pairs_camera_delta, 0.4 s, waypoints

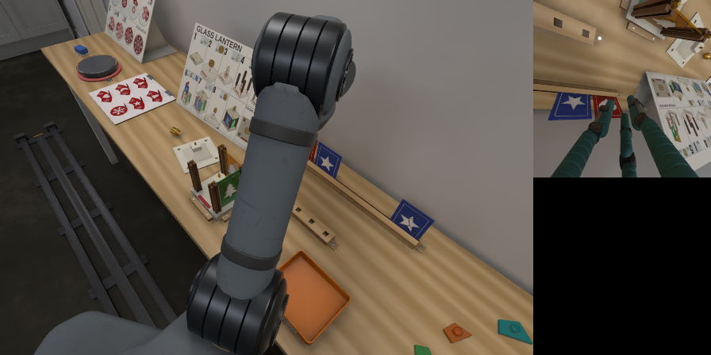R 73 -115 805, -13 23 97, -98 15 -16, 30. Base. Camera 1490, 2 -65 -76

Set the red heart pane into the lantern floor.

position x=+68 y=-37 z=+40 rotation rx=+4.3 ry=-19.8 rz=-20.4 | base forward=+0 left=+0 turn_left=+0.0
